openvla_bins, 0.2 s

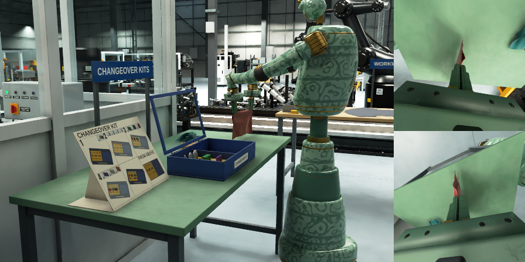R 360 -153 2694, -8 100 3, 84 8 -54, 2. L 235 -119 2507, 10 95 31, -84 -8 54, 2. Base. Camera 504, -1 -98 -17

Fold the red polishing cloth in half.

128 128 128 128 128 128 4 128 128 128 128 128 128 0 128 128 128
